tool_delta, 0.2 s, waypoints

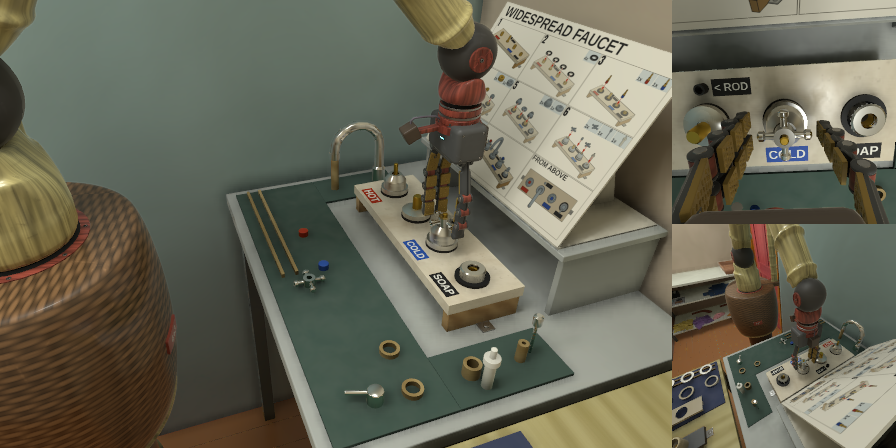R 186 487 765, 0 100 2, 32 1 -95, 69. Camera 599, 0 55 84, 100 1 0

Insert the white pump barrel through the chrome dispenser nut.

R498500498500500500503
